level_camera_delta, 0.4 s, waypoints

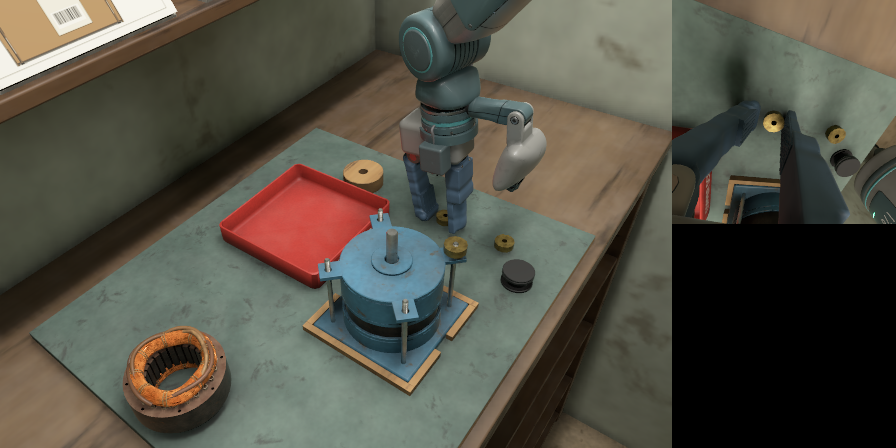R 128 520 583, 10 99 -8, 78 -13 -62, 31. Camera 545, -4 66 75, 100 6 0

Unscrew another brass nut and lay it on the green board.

R501493499500500500501
